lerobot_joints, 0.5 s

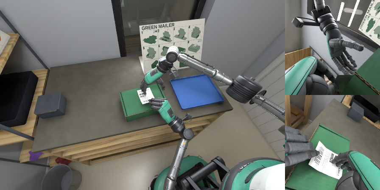R joints 87 3 -61 53 79 -82 -24, 586 67 101, -15 -13 -98, 32 93 -17, 87, tips 15 -4 125, 21 98 125, 4 98 125, -12 98 122, -27 95 107. L joints 16 18 -45 117 -80 -67 59, 528 119 103, 81 47 -36, -45 9 -89, 0, tips 16 -41 123, 17 -53 125, 7 -45 65, -10 -43 58, -21 -41 52. Torso joints 220. Base. Camera 250 312 679, 49 -25 -84, -45 -89 1
{"right_j1.pos": 86.8, "right_j2.pos": 3.3, "right_j3.pos": -60.8, "right_j4.pos": 53.3, "right_j5.pos": 79.1, "right_j6.pos": -82.3, "right_j7.pos": -24.2, "right_grip.pos": 91, "right_thumb_x.pos": 15.0, "right_thumb_y.pos": -4.3, "right_thumb_z.pos": 124.5, "right_index_x.pos": 21.3, "right_index_y.pos": 97.8, "right_index_z.pos": 125.2, "right_middle_x.pos": 3.7, "right_middle_y.pos": 97.9, "right_middle_z.pos": 125.4, "right_ring_x.pos": -12.5, "right_ring_y.pos": 98.1, "right_ring_z.pos": 121.9, "right_little_x.pos": -27.0, "right_little_y.pos": 95.1, "right_little_z.pos": 106.9, "left_j1.pos": 15.6, "left_j2.pos": 17.7, "left_j3.pos": -44.6, "left_j4.pos": 117.3, "left_j5.pos": -80.0, "left_j6.pos": -67.2, "left_j7.pos": 58.7, "left_grip.pos": 0, "left_thumb_x.pos": 16.1, "left_thumb_y.pos": -40.9, "left_thumb_z.pos": 123.4, "left_index_x.pos": 16.5, "left_index_y.pos": -53.0, "left_index_z.pos": 124.7, "left_middle_x.pos": 6.8, "left_middle_y.pos": -44.9, "left_middle_z.pos": 64.8, "left_ring_x.pos": -9.9, "left_ring_y.pos": -42.6, "left_ring_z.pos": 57.8, "left_little_x.pos": -21.2, "left_little_y.pos": -40.7, "left_little_z.pos": 52.3, "t1.pos": 220.2, "forward.pos": 0.0, "left.pos": 0.0, "turn_left.pos": 0.0}

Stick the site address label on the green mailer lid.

{"right_j1.pos": 84.9, "right_j2.pos": 7.5, "right_j3.pos": -62.8, "right_j4.pos": 64.2, "right_j5.pos": 79.6, "right_j6.pos": -81.9, "right_j7.pos": -17.6, "right_grip.pos": 91, "right_thumb_x.pos": 15.1, "right_thumb_y.pos": -4.3, "right_thumb_z.pos": 123.9, "right_index_x.pos": 21.2, "right_index_y.pos": 97.8, "right_index_z.pos": 125.1, "right_middle_x.pos": 3.8, "right_middle_y.pos": 98.0, "right_middle_z.pos": 125.5, "right_ring_x.pos": -12.5, "right_ring_y.pos": 98.2, "right_ring_z.pos": 121.9, "right_little_x.pos": -27.7, "right_little_y.pos": 98.4, "right_little_z.pos": 104.9, "left_j1.pos": 15.9, "left_j2.pos": 17.5, "left_j3.pos": -44.4, "left_j4.pos": 116.7, "left_j5.pos": -79.9, "left_j6.pos": -67.0, "left_j7.pos": 58.9, "left_grip.pos": 0, "left_thumb_x.pos": 17.0, "left_thumb_y.pos": -44.1, "left_thumb_z.pos": 122.5, "left_index_x.pos": 17.5, "left_index_y.pos": -49.9, "left_index_z.pos": 123.8, "left_middle_x.pos": 6.8, "left_middle_y.pos": -44.8, "left_middle_z.pos": 64.9, "left_ring_x.pos": -10.6, "left_ring_y.pos": -42.4, "left_ring_z.pos": 57.1, "left_little_x.pos": -20.7, "left_little_y.pos": -41.5, "left_little_z.pos": 51.9, "t1.pos": 220.6, "forward.pos": 0.0, "left.pos": -0.1, "turn_left.pos": 0.0}
